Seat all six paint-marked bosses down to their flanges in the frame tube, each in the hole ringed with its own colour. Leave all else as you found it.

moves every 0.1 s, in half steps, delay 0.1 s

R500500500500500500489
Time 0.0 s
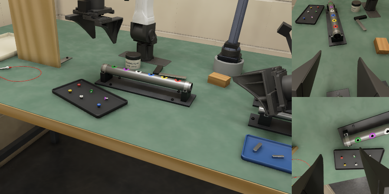C528 R470567462502600501588499452075 L559572416425545549562523575075

R499502498497496500500
R498504494494492502488
R492506486490484502500
R485506479485476503489
R479508466481466504500
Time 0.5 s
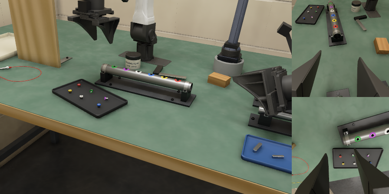C528 R469568461501600498590498457044 L559572416425545549562523575075

R470512457478460503489
R466516451479458505500
R464520445481456504490
R462528441483456504500
R462536441483454504500
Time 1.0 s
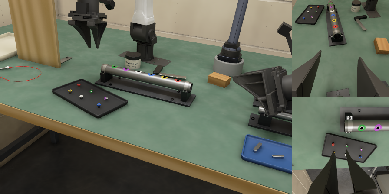C528 R463571451501599483599497486022 L559572416425545549562523575075

R465542449488458504500
R470548457491464501500
R478546469497474500500
R486540480500484497500
R493528490
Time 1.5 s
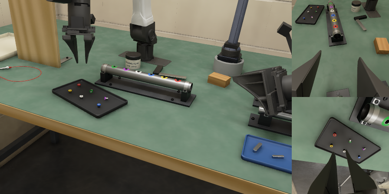C528 R457579442504597477599498512022 L559572416425545549562523575075

R498516497502496499500
hold
hold
R493524497494500502500
R488544494491500504500
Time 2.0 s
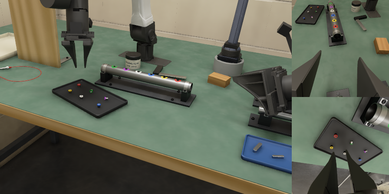C528 R456582441506597477599498516022 L559572416425545549562523575075

R488558496493500505500
R489556498498500501500
R493542497
R497530500503500498500
hold
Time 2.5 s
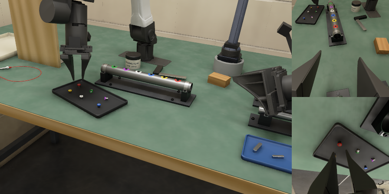C528 R454592440504597474599500516022 L559572416425545549562523575075

hold
hold
R498508501501496502494
R500512503503492500500
R498514504504492499500
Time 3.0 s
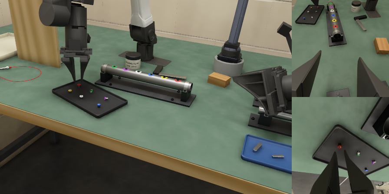C528 R454593440504597475599500517016 L559572416425545549562523575075

R498516504504492499500
R499516506503496498500
R501514504503498498500
hold
R500508503
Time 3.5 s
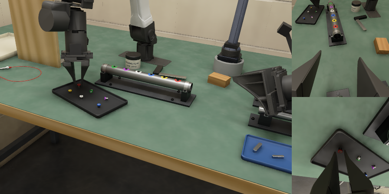C528 R454595440506597478598498521016 L559572416425545549562523575075

hold
R501506502502498499490
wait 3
R501506502502500499500
hold
hold
R499490498497500502500
R499474496492500506500
